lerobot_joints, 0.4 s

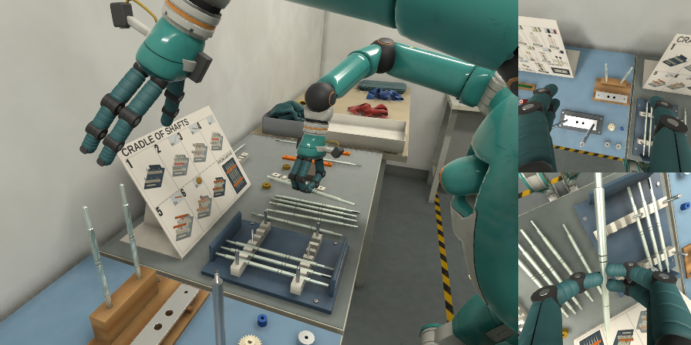R joints 114 48 -91 99 104 -62 4, 480 -10 136, 1 23 -97, 38 90 22, 2, tips 0 -11 129, 12 9 130, -12 9 130. L joints 147 83 -113 80 -78 74 -63, 614 406 410, 51 10 -86, 10 -99 -5, 126, tips 0 75 146, 12 -74 146, -12 -74 146. Torso joints 439. Base. Camera 314 739 554, 33 -84 -43, -93 -37 1
{"right_j1.pos": 114.3, "right_j2.pos": 48.0, "right_j3.pos": -91.4, "right_j4.pos": 99.2, "right_j5.pos": 104.2, "right_j6.pos": -62.4, "right_j7.pos": 4.1, "right_grip.pos": 2, "right_thumb_x.pos": 0.0, "right_thumb_y.pos": -10.5, "right_thumb_z.pos": 128.6, "right_index_x.pos": 11.5, "right_index_y.pos": 9.0, "right_index_z.pos": 130.2, "right_middle_x.pos": -11.5, "right_middle_y.pos": 9.1, "right_middle_z.pos": 130.0, "left_j1.pos": 147.1, "left_j2.pos": 82.8, "left_j3.pos": -113.4, "left_j4.pos": 79.5, "left_j5.pos": -77.8, "left_j6.pos": 73.7, "left_j7.pos": -62.8, "left_grip.pos": 100, "left_thumb_x.pos": 0.0, "left_thumb_y.pos": 75.3, "left_thumb_z.pos": 145.5, "left_index_x.pos": 11.5, "left_index_y.pos": -73.9, "left_index_z.pos": 146.2, "left_middle_x.pos": -11.5, "left_middle_y.pos": -73.9, "left_middle_z.pos": 146.4, "t1.pos": 438.5, "forward.pos": 0.0, "left.pos": 0.0, "turn_left.pos": 0.0}

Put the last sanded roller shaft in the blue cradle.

{"right_j1.pos": 109.9, "right_j2.pos": 31.7, "right_j3.pos": -88.5, "right_j4.pos": 82.5, "right_j5.pos": 100.9, "right_j6.pos": -60.4, "right_j7.pos": -15.0, "right_grip.pos": 0, "right_thumb_x.pos": 0.0, "right_thumb_y.pos": 5.9, "right_thumb_z.pos": 116.9, "right_index_x.pos": 11.5, "right_index_y.pos": -5.9, "right_index_z.pos": 121.2, "right_middle_x.pos": -11.5, "right_middle_y.pos": -4.1, "right_middle_z.pos": 121.4, "left_j1.pos": 147.1, "left_j2.pos": 82.8, "left_j3.pos": -113.4, "left_j4.pos": 79.6, "left_j5.pos": -77.7, "left_j6.pos": 73.7, "left_j7.pos": -62.8, "left_grip.pos": 100, "left_thumb_x.pos": 0.0, "left_thumb_y.pos": 74.7, "left_thumb_z.pos": 145.5, "left_index_x.pos": 11.5, "left_index_y.pos": -73.8, "left_index_z.pos": 146.3, "left_middle_x.pos": -11.5, "left_middle_y.pos": -73.8, "left_middle_z.pos": 146.5, "t1.pos": 438.6, "forward.pos": 0.0, "left.pos": -0.2, "turn_left.pos": 0.0}
